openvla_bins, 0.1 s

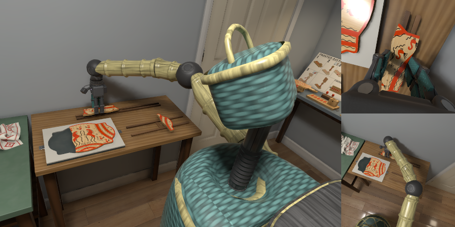R -399 -31 1264, -13 84 53, -47 -52 71, 49. Base. Camera 1516, 12 -84 -53

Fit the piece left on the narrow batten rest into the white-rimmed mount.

126 130 115 130 114 119 100 128 128 128
